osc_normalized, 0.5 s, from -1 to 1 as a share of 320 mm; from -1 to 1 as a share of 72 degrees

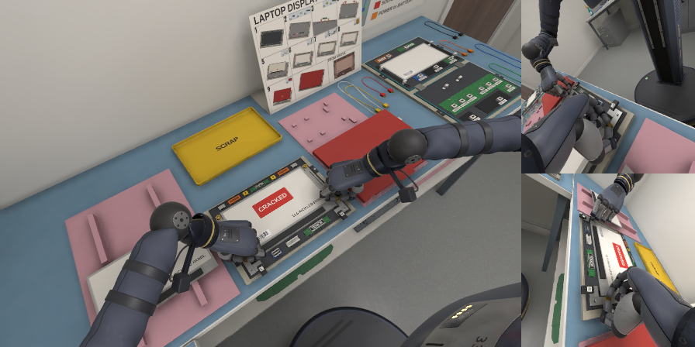R 413 -156 1, 3 4 -100, 57 82 5, 1, tips 17 35 105, 19 57 107, 6 44 72, -10 40 63, -21 39 57. L 421 121 4, -4 -5 -100, 52 85 -6, 1, tips 17 -35 106, 19 -57 107, 6 -44 72, -10 -41 64, -22 -40 58. Base. Camera 216 185 634, 50 -30 -82, -57 -82 -5

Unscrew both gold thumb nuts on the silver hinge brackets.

[-0.001, 0.007, 0.002, 0.001, 0.000, 0.601, 0.99, 0.000, 0.000, 0.000, 0.000, 0.000, 0.000, 0.001, 0.001, -0.016, 0.001, 0.003, -0.015, 0.000, 0.000, -0.011, 0.004, 0.006, -0.001, 0.005, -0.002, 0.610, 0.99, 0.000, 0.000, 0.000, 0.000, 0.000, 0.000, 0.000, 0.000, -0.005, 0.000, 0.000, 0.000, 0.000, 0.000, 0.000, 0.000, 0.000, 0.000]
